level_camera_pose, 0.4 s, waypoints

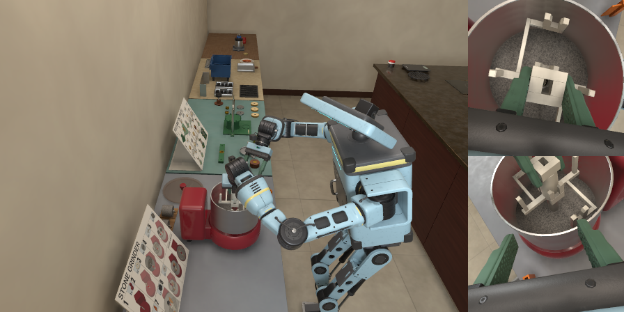R 97 919 1257, -34 69 -63, -88 0 48, 72. L 27 952 1157, -1 89 45, 100 1 -1, 35. Base. Camera 1197, 1 56 83, 100 -2 0
R524730564466569437412500548072 L507738539499589545600501499035 B500500500

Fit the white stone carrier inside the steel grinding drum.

R524730564466570437412500548072 L507743539500590544600500499017
